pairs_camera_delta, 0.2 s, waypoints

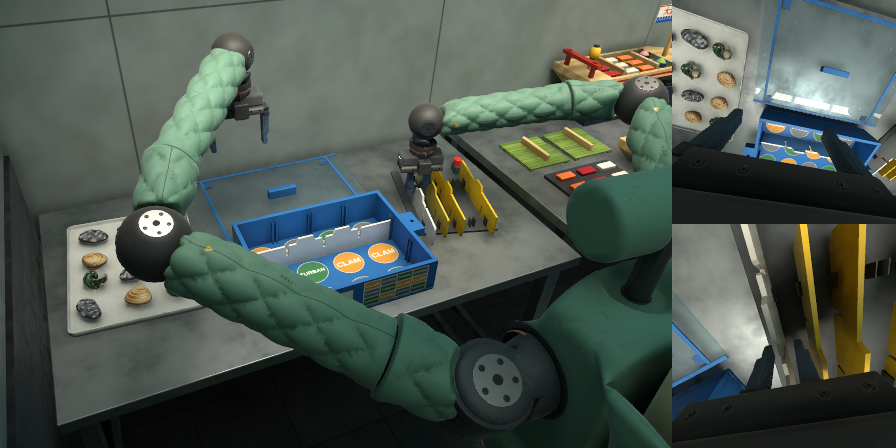R 215 -89 1561, -4 79 61, 99 -6 14, 28. L -223 -189 1334, -4 79 61, 91 -22 34, 110. Base. Camera 929, 4 -79 -61

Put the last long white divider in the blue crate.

R: position x=-1 y=+19 z=+15 rotation rx=+0.1 ry=+0.0 rz=+0.1 grip=-28 | L: position x=+0 y=+0 z=-1 rotation rx=+0.0 ry=+0.0 rz=+0.1 | base forward=+0 left=+0 turn_left=+0.0
